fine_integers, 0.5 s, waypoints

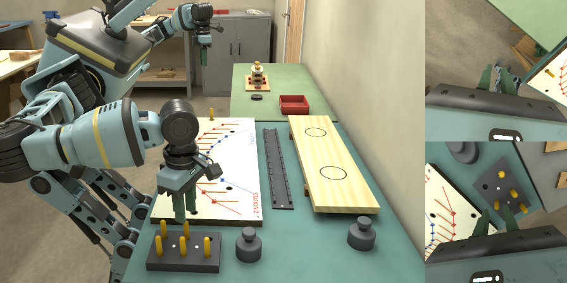R 415 -535 937, 0 1 -100, -41 -91 -1, 30. L 362 378 1023, -1 0 -100, 34 -94 0, 21. Base. Camera 531 -1129 1406, -8 89 -45, 100 8 -2
41489,-53505,93686,-30677,6495,5,3039,36209,37840,102307,30936,5459,-95,2063,0,0,0

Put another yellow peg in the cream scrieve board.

41327,-53494,90199,-30743,6511,19,3039,36213,37847,102300,30938,5456,-99,2063,3,-11,0
